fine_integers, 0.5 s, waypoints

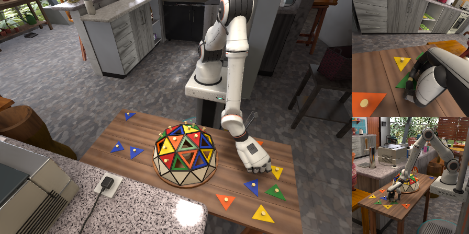R 454 361 7, -22 22 -95, 68 73 1, 1, tips 25 49 154, 26 81 156, 9 62 102, -14 57 92, -30 56 82. Base. Camera 1008 186 789, -65 -29 -70, -36 93 -4
45360,36087,686,-10412,-26516,-1763,124,2476,4904,15422,2619,8118,15612,937,6197,10248,-1409,5726,9165,-3009,5580,8229,0,0,0

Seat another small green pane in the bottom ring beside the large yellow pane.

45863,35482,4721,-10645,-26321,-1701,0,2434,5263,15356,2590,7740,15530,946,6204,9379,-1391,5815,8384,-2967,5771,7543,-6,0,1
